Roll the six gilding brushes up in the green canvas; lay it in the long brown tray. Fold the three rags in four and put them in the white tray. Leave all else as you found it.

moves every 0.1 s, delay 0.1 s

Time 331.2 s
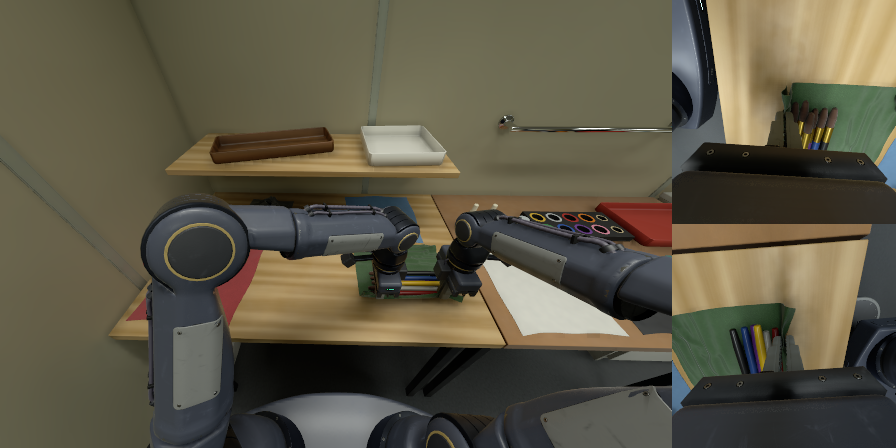C542 R565629325500600500500500400006e576536255 L524629324500600500500500600001e458543292 E500542

R500497504 L499497504
R500498504 L499497505
R499498504 L499497505
R499498505 L500498504
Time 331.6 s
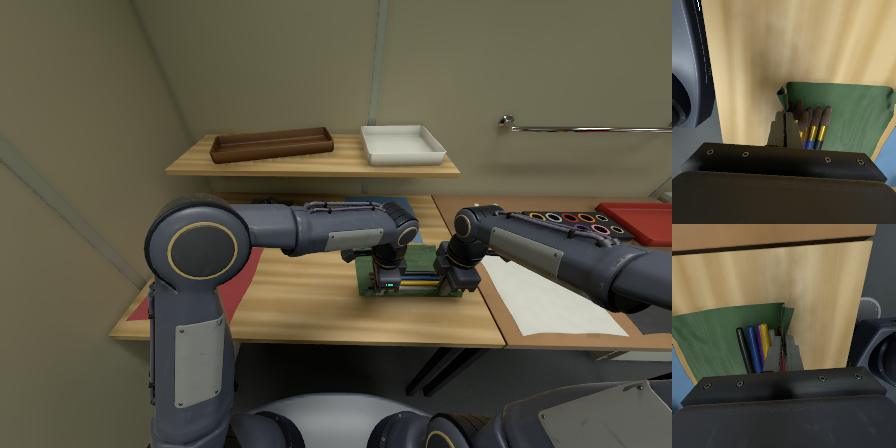C542 R565628327500600500500500400006e575536256 L524628326500600500500500600001e458544292 E500542

R499497505 L500499504
R499498504 L499499504
R499498503 L499498503
R499498504 L499498503
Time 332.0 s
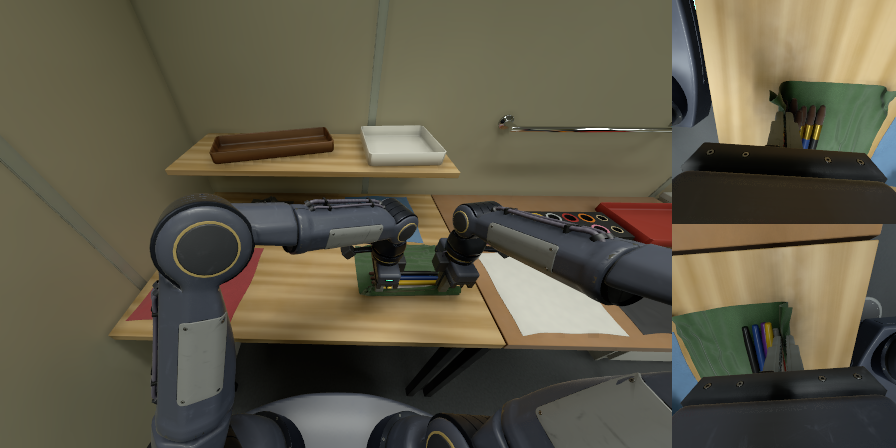C542 R565627329500600500500500400006e575536258 L524627329500600500500500600001e459544293 E500542

R500499504 L499499504
R499499504 L499499504
R499499503 L499499503
R499498503 L500499503
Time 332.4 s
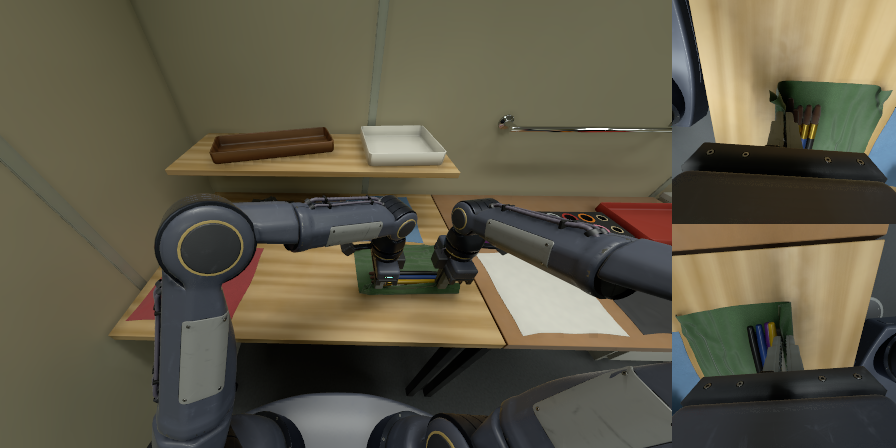C542 R565627331500600500500500400006e575536260 L524627330500600500500500600001e459545294 E500542

R500499502 L500499503
R500499502 L499499502
hold
R499499500 L499499500
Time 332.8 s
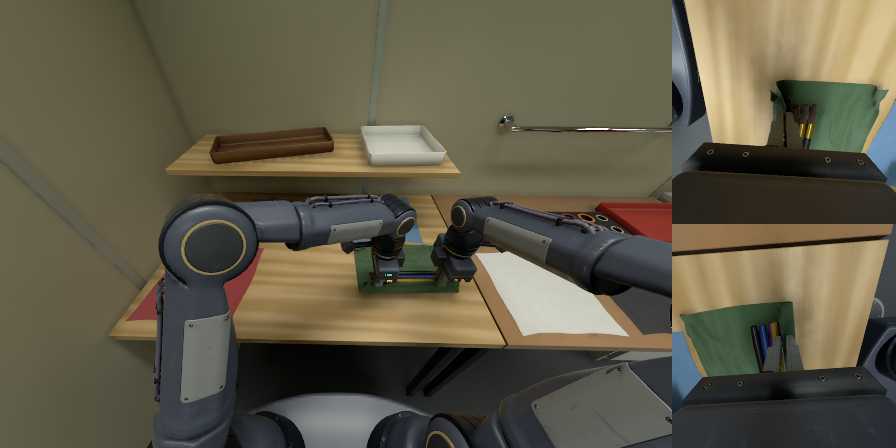C542 R565627332500600500500500400006e575537261 L524627331500600500500500600001e459545294 E500542

hold
hold
hold
R499499500 L499499500
hold
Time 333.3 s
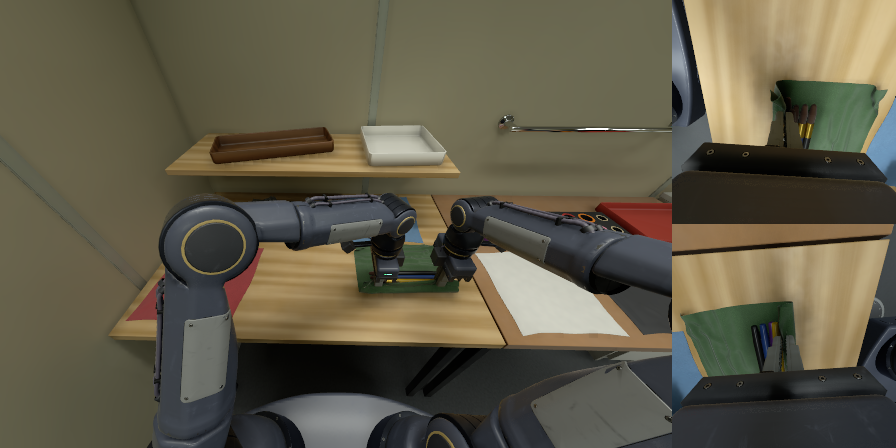C542 R565627332500600500500500400006e575537261 L524627332500600500500500600001e459545294 E500542

R499498501 L499499502
R499498502 L500498502
R499498503 L499498503
R500498503 L499498503
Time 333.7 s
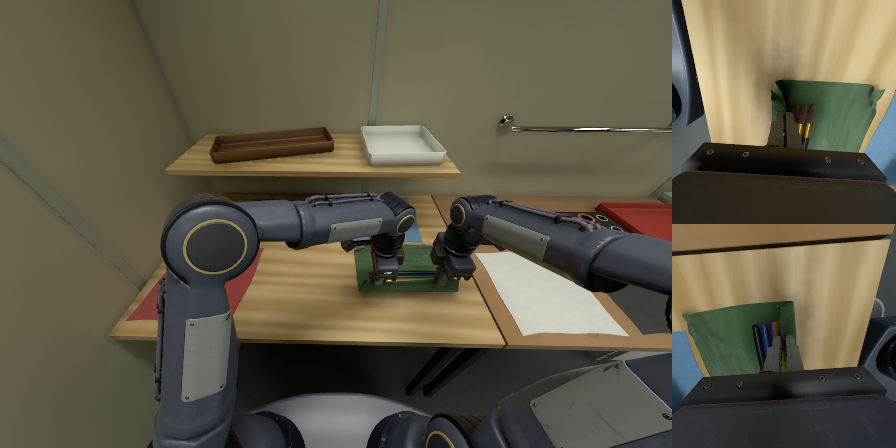C542 R565627333500600500500500400006e575537262 L524626333500600500500500600001e459546295 E500542

R500498503 L499498503
R499498503 L499499503
R499498503 L499499503
R499498503 L499499503
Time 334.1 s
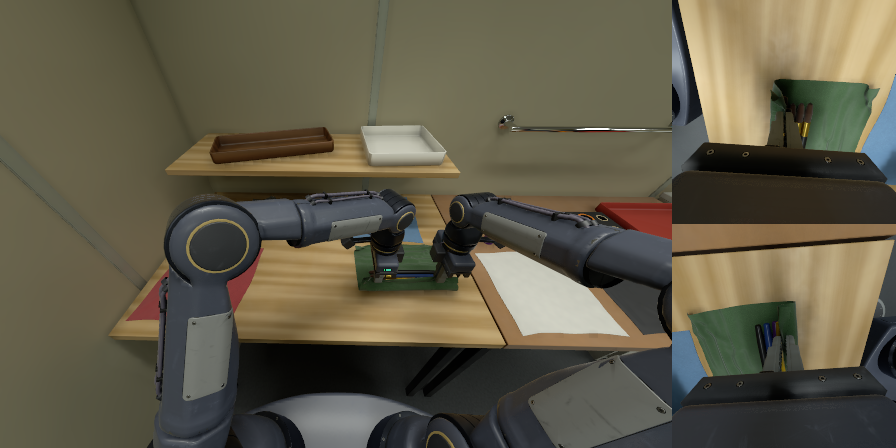C542 R565626335500600500500500400006e575537263 L524626334500600500500500600001e460546296 E500542

R499499503 L500498503
R499499504 L500498503
R499498503 L499498503
R499498503 L499499503
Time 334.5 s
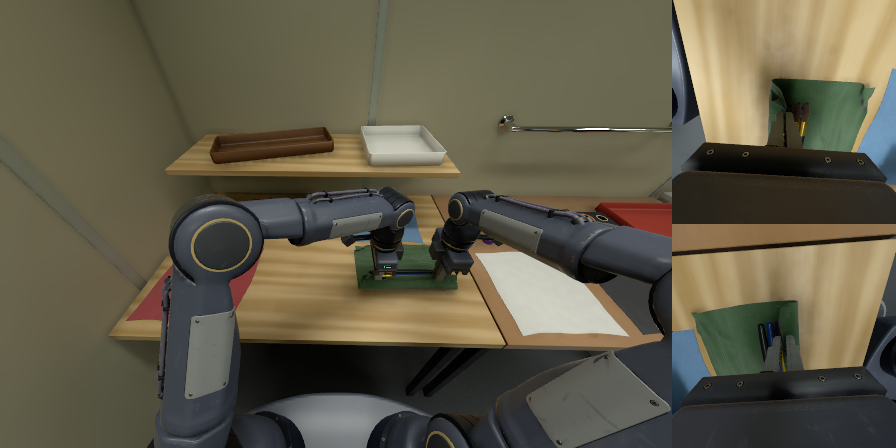C542 R565626337500600500500500400006e575537265 L525626336500600500500500600001e460547296 E500542

R499499503 L499499503
R500499503 L499499503
R500499502 L499499502
R499499501 L499499501
